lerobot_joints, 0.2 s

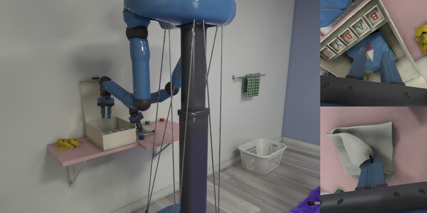R joints -40 19 58 -16 -91 39, 443 0 41, 0 -35 -94, -5 94 -35, 2. L joints 15 -9 123 1 -109 -59, 388 287 196, 8 0 -100, 71 70 6, 30. Torso joints 824. Base. Camera -953 864 556, 78 -59 -21, -60 -80 -1
{"right_j1.pos": -39.8, "right_j2.pos": 19.4, "right_j3.pos": 58.3, "right_j4.pos": -15.8, "right_j5.pos": -90.5, "right_j6.pos": 38.6, "right_grip.pos": 2, "left_j1.pos": 14.5, "left_j2.pos": -8.7, "left_j3.pos": 123.1, "left_j4.pos": 1.5, "left_j5.pos": -109.2, "left_j6.pos": -59.4, "left_grip.pos": 32, "t1.pos": 823.6, "forward.pos": 0.0, "left.pos": 0.0, "turn_left.pos": 0.0}

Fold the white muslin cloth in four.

{"right_j1.pos": -40.0, "right_j2.pos": 19.9, "right_j3.pos": 56.5, "right_j4.pos": -15.1, "right_j5.pos": -88.6, "right_j6.pos": 38.7, "right_grip.pos": 3, "left_j1.pos": 14.6, "left_j2.pos": -8.7, "left_j3.pos": 123.1, "left_j4.pos": 1.5, "left_j5.pos": -109.3, "left_j6.pos": -59.4, "left_grip.pos": 32, "t1.pos": 823.6, "forward.pos": 0.0, "left.pos": 0.2, "turn_left.pos": 0.0}
